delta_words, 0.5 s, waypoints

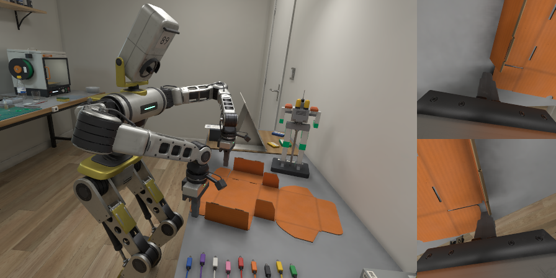R -13 476 646, 0 100 -1, -33 -1 -94, 0. L 109 460 1002, 0 100 0, -33 0 -94, 0. Base. Camera 488, 2 33 95, 100 -6 0

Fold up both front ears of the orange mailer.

R down 1 away 1 tipaway 0 L left 4 near 11 tipaway 0 B500500500
